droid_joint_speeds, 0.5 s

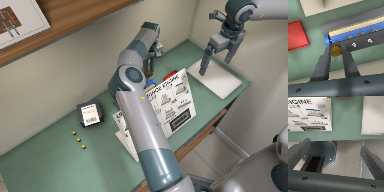R joints 122 44 -92 116 -61 97 -107, 482 -203 366, 0 0 -100, 0 -100 0, 128. L joints 105 -2 -116 53 -62 78 52, 736 -35 176, 0 0 -100, -6 100 0, 26. Torso joints 680. Base. Camera 138 333 977, 49 -27 -83, -49 -87 0

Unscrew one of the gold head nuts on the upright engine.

[0.00, 0.00, 0.00, 0.00, 0.00, 0.00, 0.00, 0.00, 0.08, -0.05, -0.21, 0.00, 0.21, -0.09, 2.01, 1.00, 0.000, 0.000, 0.000, 0.000]
